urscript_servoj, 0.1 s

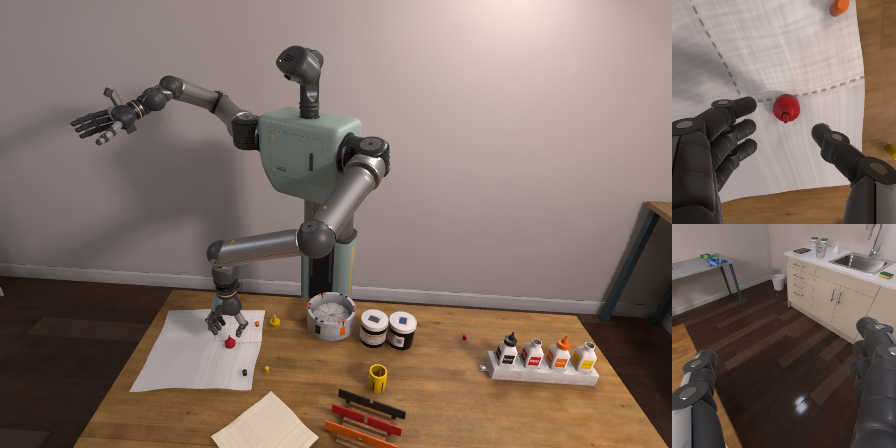R joints 87 126 -57 135 -47 -9 -155, 437 -559 608, 92 -22 -34, -22 -97 3, 126, tips 0 -75 145, 23 74 147, 0 74 147, -23 74 147. L joints 71 4 -102 79 -70 -16 82, 462 -47 70, 1 -5 -100, -16 99 -5, 53, tips 0 36 145, 23 -34 147, 0 -34 147, -23 -33 146. Torso joints 831. Base. Camera 1171 663 1007, -78 -39 -49, -46 88 5
servoj([1.5220, 2.1945, -1.0028, 2.3518, -0.8151, -0.1548, -2.6976]) # right
rq_move(0) # right
set_thumb([0.000, -0.075, 0.145]) # right
set_index([0.023, 0.074, 0.147]) # right
set_middle([0.000, 0.074, 0.147]) # right
set_ring([-0.023, 0.074, 0.147]) # right
servoj([1.2381, 0.0762, -1.7832, 1.3766, -1.2211, -0.2750, 1.4381]) # left
rq_move(149) # left
set_thumb([0.000, 0.036, 0.145]) # left
set_index([0.023, -0.034, 0.147]) # left
set_middle([0.000, -0.034, 0.147]) # left
set_ring([-0.023, -0.033, 0.146]) # left
set_torso([0.831])
set_base([0.000, 0.000, 0.0000])

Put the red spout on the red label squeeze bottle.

servoj([1.2314, 0.0745, -1.7874, 1.3675, -1.2134, -0.2777, 1.4307]) # left
rq_move(148) # left
set_thumb([0.000, 0.035, 0.145]) # left
set_index([0.023, -0.033, 0.147]) # left
set_base([0.000, 0.000, 0.0003])
